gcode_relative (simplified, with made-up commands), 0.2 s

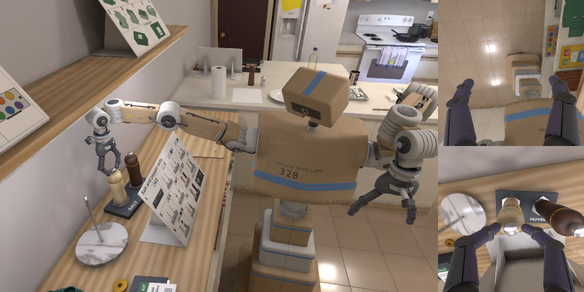R 208 -773 214, 0 0 -100, -99 14 0, 35, tips 0 -26 146, 0 26 147. L 378 157 342, 0 0 -100, 0 -100 0, 126, tips 0 75 146, 0 -74 147. Base. Camera 948 -182 902, -81 -16 -56, -20 98 1

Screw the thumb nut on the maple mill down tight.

T1 G91 G1 X0.2 Y1.2 Z0.5 A0.0 B0.0 C0.0 S25.8
T1 M100 (thumb) 0.0 2.0 0.0
T1 M100 (index) 0.0 -2.6 0.0
